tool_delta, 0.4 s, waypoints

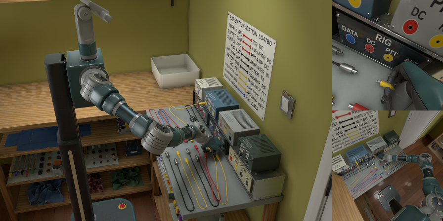R 211 1037 1334, -6 97 24, 98 1 20, 0, tips 18 36 105, 19 57 106, 7 43 72, -10 40 63, -21 39 57. Base. Camera 1031, -1 51 86, 100 1 0

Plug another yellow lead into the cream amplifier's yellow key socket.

R493492478500502511500t501510495i501490495m500500495r500500495l500501496 B500500500
